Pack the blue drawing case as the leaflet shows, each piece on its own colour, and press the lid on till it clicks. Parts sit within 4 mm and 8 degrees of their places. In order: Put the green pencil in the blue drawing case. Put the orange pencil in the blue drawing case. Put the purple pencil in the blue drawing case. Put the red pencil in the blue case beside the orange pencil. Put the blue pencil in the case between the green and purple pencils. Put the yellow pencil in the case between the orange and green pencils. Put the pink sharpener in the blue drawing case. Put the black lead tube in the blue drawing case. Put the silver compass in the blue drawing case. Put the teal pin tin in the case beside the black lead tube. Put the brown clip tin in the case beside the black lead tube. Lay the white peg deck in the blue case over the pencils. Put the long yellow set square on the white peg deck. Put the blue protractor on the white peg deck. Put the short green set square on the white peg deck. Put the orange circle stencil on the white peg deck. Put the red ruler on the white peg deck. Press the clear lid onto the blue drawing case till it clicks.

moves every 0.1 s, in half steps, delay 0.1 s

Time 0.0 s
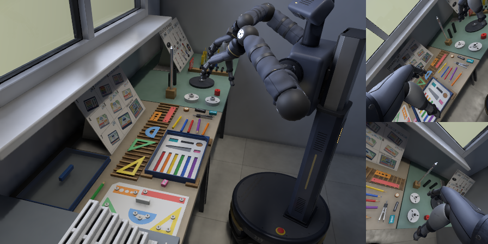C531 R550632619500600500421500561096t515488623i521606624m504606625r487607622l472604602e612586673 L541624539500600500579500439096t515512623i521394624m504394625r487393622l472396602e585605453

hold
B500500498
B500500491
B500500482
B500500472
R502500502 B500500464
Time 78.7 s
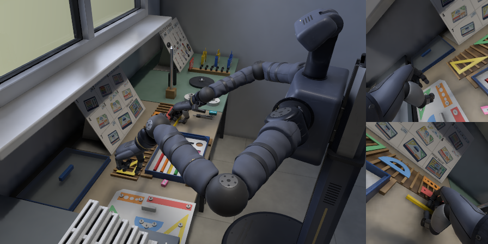C531 R501704586484599506407483533003t517534606i518559608m507544574r490540566l478539560e600643613 L463671454500600500597500476016t515475624i515431625m506457574r490460566l479461559e529624379

Rt500502500i500497500
Rt500499499i500498498m500500499
Rt500501498i500497497m500500497r500500497l501501498
hold
R500494500t501504499i501497499m500500497r500500497l501501497
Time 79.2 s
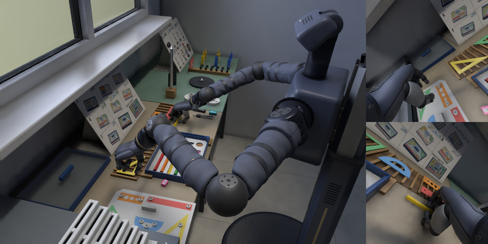C531 R500705586484598506407483533001t517534605i519557607m507544573r490540565l479539559e600643613 L463671454500600500597500476016t515475624i515431625m506457574r490460566l479461559e529624379

R500482500m500500497r500500497
R500466498i501496499m500500497r500500497l500500498
R499452490m500500497r500500497l500500498
R498446461498498499500
R496448429495498497500t500504499i500496498m500500497r500501498l500501498e466478488
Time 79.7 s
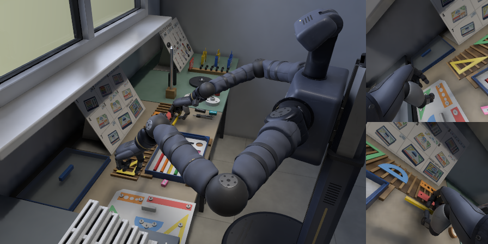C531 R500696584484598506407483533000t518535606i519556608m507544568r490540560l479540555e600640614 L463671454500600500597500476016t515475624i515431625m506457574r490460566l479461559e529624379

R495462408495498495500e453482479
R497478400494496493500e449494472
R496490398495496495500m500501498r499501499l500501498e448502466
R496496398495496495500
R496498396495496495500
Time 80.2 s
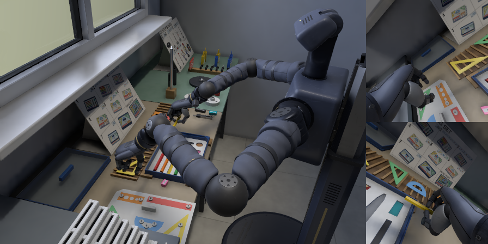C531 R500689557488599500406488531000t518535606i519556608m507544565r490541558l478541553e588638608 L463671454500600500597500476016t515475624i515431625m506457574r490460566l479461559e529624379

R494498396495496495500
R494498396495496495500e444504444
R496498398493498496500
R496498398493498496500
R496500396495496495500
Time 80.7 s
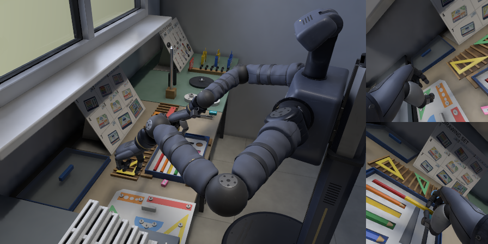C531 R498689528492600494404494528000t518535606i519556608m507545564r490542558l478542552e573640593 L463671454500600500597500476016t515475624i515431625m506457574r490460566l479461559e529624379

R495506400495496495500e457506430
R496516406495496495500
R498528426495498497500
R499538449
R499536473498498499500
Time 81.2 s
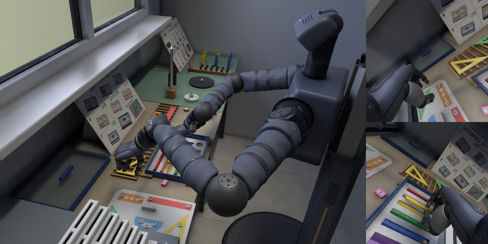C531 R497693504497599489403500526000t518535606i519556608m507545564r490542558l478542552e563644575 L463671454500600500597500476016t515475624i515431625m506457574r490460566l479461559e529624379

R502530491
R500516500
hold
hold
hold
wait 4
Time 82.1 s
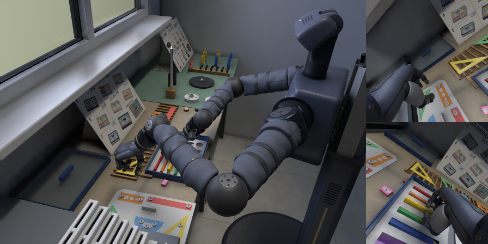C531 R498699502498599489403501525000t518535606i519556608m507545564r490542558l478542552e563648572 L463671454500600500597500476016t515475624i515431625m506457574r490460566l479461559e529624379

R500500502
hold
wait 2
R500500500503502503500
R500504500504502507500
R500508500504500507500
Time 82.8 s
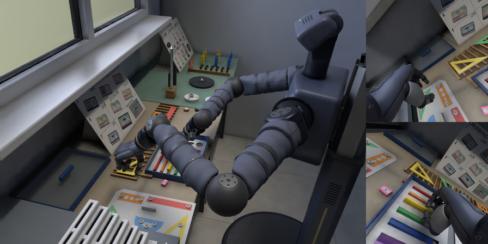C531 R497699502497599490403499525000t518535606i519556608m507545564r490542558l478542552e563648572 L463671454500600500597500476016t515475624i515431625m506457574r490460566l479461559e529624379

R500510502503500505500e503514497
R500512500503500503500e507522494
R500512500e507522494
R500508500
hold
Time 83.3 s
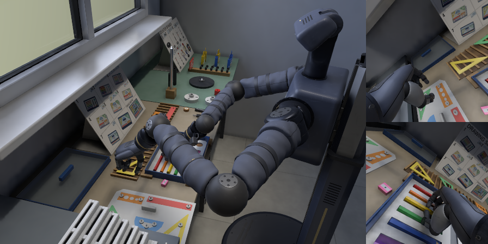C531 R497702502492599492403495525000t518535606i519556608m507545564r490542558l478542552e564652571 L463671454500600500597500476016t515475624i515431625m506457574r490460566l479461559e529624379

hold
hold
hold
Rt500502499i501498499
Rt500499500i500499500
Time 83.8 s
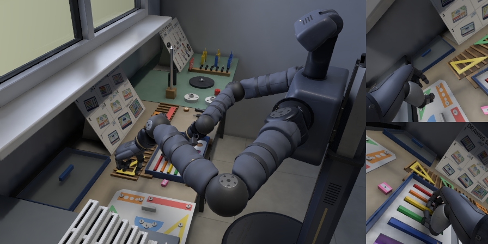C531 R497702502492599492403495525000t518535606i519556608m507545564r490542558l478542552e565652571 L463671454500600500597500476016t515475624i515431625m506457574r490460566l479461559e529624379

Rt500498500i500502500
Rt500497500i499503500
Rt500495502i499505500
Rt500494501i499506500m500499503r500500502l500499501
Rt500494501m500499505r500500503l500498504
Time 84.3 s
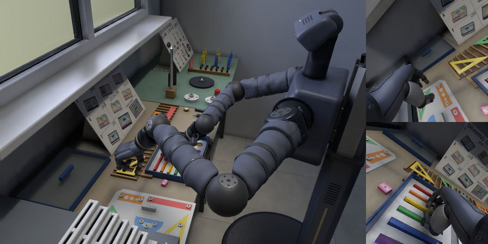C531 R497702502492599492403495526005t518532606i518560608m507545564r490542558l478542552e565652571 L463671454500600500597500476016t515475624i515431625m506457574r490460566l479461559e529624379

Rm500500506r500500504l500499503
Rt500496500m500500506r500500504l500500503
Rm500500505l500500503
R502498500r500500502l500500502
R502490500t499499500r500500502
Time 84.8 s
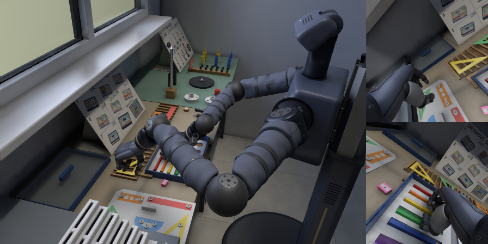C531 R497702502493599492403495525012t518527606i518564608m507544572r490541563l478540556e565652571 L463671454500600500597500476016t515475624i515431625m506457574r490460566l479461559e529624379

R504476499500494500500t499500501l501500501
R510460498498482500500t500504500
R519462495498464500500r500499501
R529476493496446499500l500499501
R532488490496438499500e520478553
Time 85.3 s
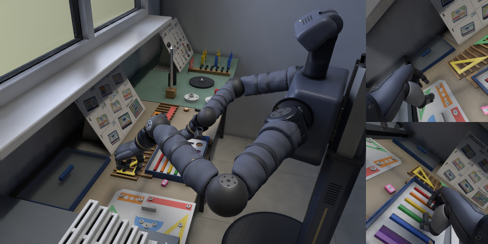C531 R500695501494599491401495511010t517529606i518564608m507544574r490541565l478540558e565649575 L463671454500600500597500476016t515475624i515431625m506457574r490460566l479461559e529624379

R532492490495434497500
R534494489495432495500l501500501
R534494487495432495500
R534494487495434495500
R532494488495434495500
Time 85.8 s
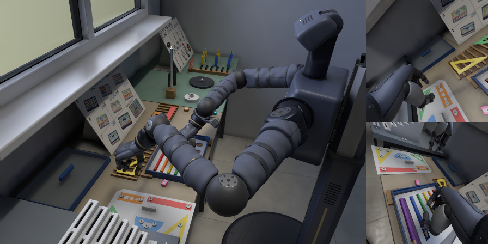C531 R509693498504599486413497451009t518530606i518564608m507544574r490540566l479539560e569643586 L463671454500600500597500476016t515475624i515431625m506457574r490460566l479461559e529624379

R532494488497434495500
R532494488497434497500
R530496486497440497500
R526498489499450494500
R520504491499462496500
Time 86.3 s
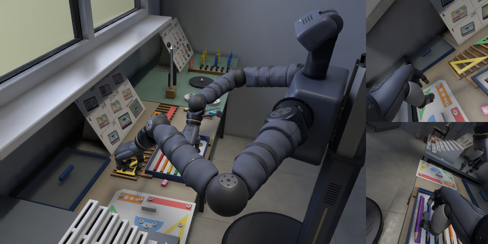C531 R519691494516598490460497408009t518530606i518564608m507544574r490540566l479539560e567642584 L463671454500600500597500476016t515475624i515431625m506457574r490460566l479461559e529624379

R511514495500478498500
R506516499500490500500
hold
hold
hold
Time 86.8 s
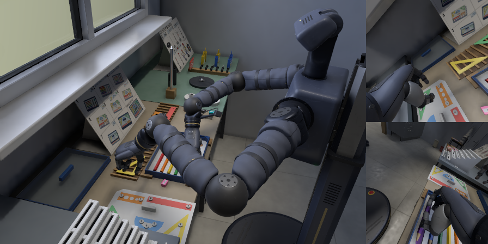C531 R522693493519598493475497403009t518530606i518564608m507544574r490540566l479539560e567645582 L463671454500600500597500476016t515475624i515431625m506457574r490460566l479461559e529624379

hold
hold
R498508500501500498500
R498516500
R500522500
R500526500e501508498
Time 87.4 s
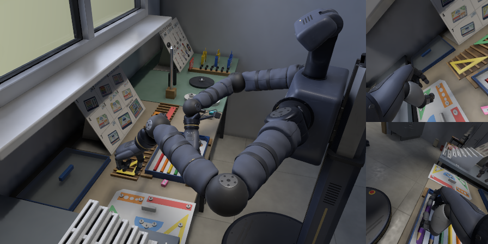C531 R521696494520598493475498403009t518530606i518564608m507544574r490540566l479539560e567646581 L463671454500600500597500476016t515475624i515431625m506457574r490460566l479461559e529624379

R500524500e499504496
R500518500
R500510498
R500508500
R497506503
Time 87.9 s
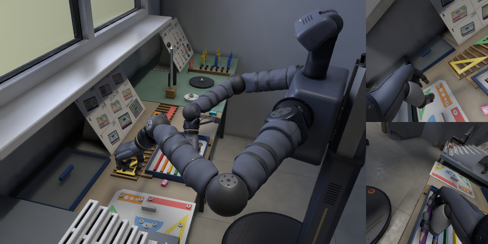C531 R521701493520598493475498403009t518530606i518564608m507544574r490540566l479539560e567647580 L463671454500600500597500476016t515475624i515431625m506457574r490460566l479461559e529624379

R493504504
R492502502
R492500502
R494486501
R499472502
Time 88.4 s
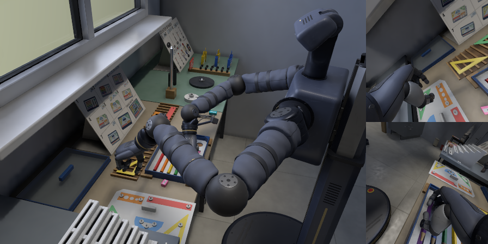C531 R520701494520598493475498403009t518530606i518564608m507544574r490540566l479539560e567648579 L463671454500600500597500476016t515475624i515431625m506457574r490460566l479461559e529624379

R500466502
R500470500
R500482500
hold
hold
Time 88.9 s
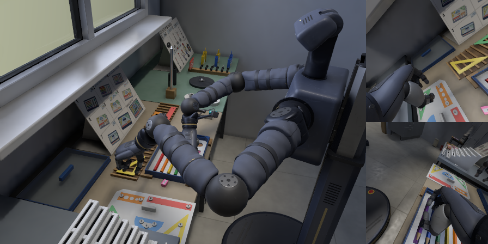C531 R519695494520598493475498403009t518530606i518564608m507544574r490540566l479539560e566645580 L463671454500600500597500476016t515475624i515431625m506457574r490460566l479461559e529624379

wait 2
R507494519500500502500 L517510510500502500500
R512488540 L535524522500506500500
R521480567501500504500 L555536537500510502500
R528476586503500505500e543478572 L572546548500514502500
R531474595504500507500e552474575 L579550550500516502500
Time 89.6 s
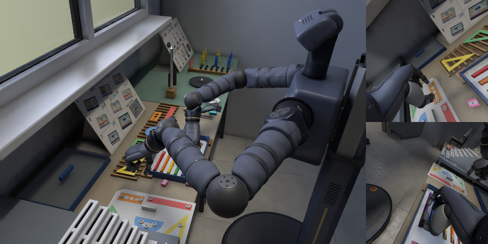C531 R523691505517598494475499403009t518530606i518564608m507544574r490540566l479539560e570644588 L472677460499600500596501471016t515475624i515431625m506457574r490460566l479461559e530624379

R531474595502500508500e560480571 L576552548500516502500
R531474595501500506500e562482565 L564546541500514502500
R528474594503498505500e565482560 L552540532502510501500
R528474594503498505500e568480555 L532534521502506500500
R531474595503500505500 L515528511500504500500
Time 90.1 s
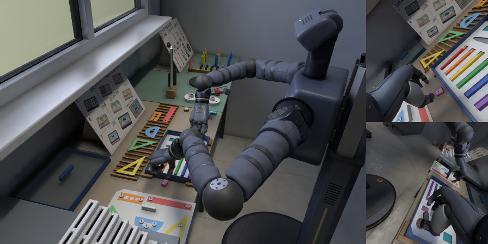C531 R531684532510599497475499403009t518530606i518564608m507544574r490540566l479539560e587638607 L489690471498600501591503459016t515475624i515431625m506457574r490460566l479461559e528629381

R531474597503500505500 L505516503
R531474595502500508500
R530474593501500506500
R529476590503500505500
R524480576503500505500e557480520
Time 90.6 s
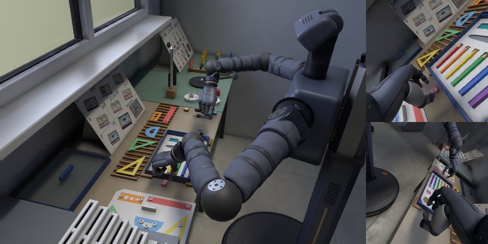C531 R539677558503600499475499403009t518530606i518564608m507544574r490540566l479539560e608634619 L490692471498600501591503458016t515475624i515431625m506457574r490460566l479461559e527631381

R518484561
R513488544502500501500
R510492530
R504494515500500502500
hold
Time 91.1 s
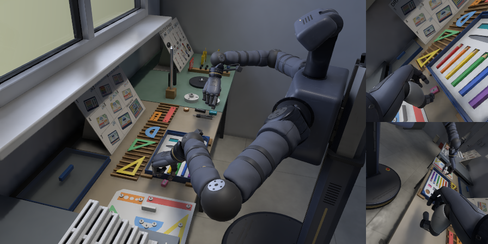C531 R543673572500600500475500403009t518530606i518564608m507544574r490540566l479539560e619631622 L490692471498600501591503458016t515475624i515431625m506457574r490460566l479461559e527631381

hold
hold
hold
L500504500500498500500
L500510500
L500518500
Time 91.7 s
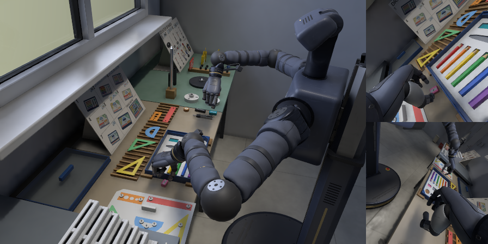C531 R543673572500600500475500403009t518530606i518564608m507544574r490540566l479539560e620630623 L490693471497600501591503459016t515475624i515431625m506457574r490460566l479461559e527631382

L500522500
L500522500500498500500
L500518500
L500514500
L502510500
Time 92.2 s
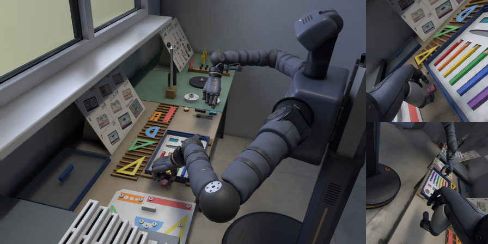C531 R543673572500600500475500403009t518530606i518564608m507544574r490540566l479539560e619630623 L490698472498600501592503460016t515475624i515431625m506457574r490460566l479461559e527633382

hold
L500502500
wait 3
L500498500
Lt500497500i500504500
Lt500496500i500505500
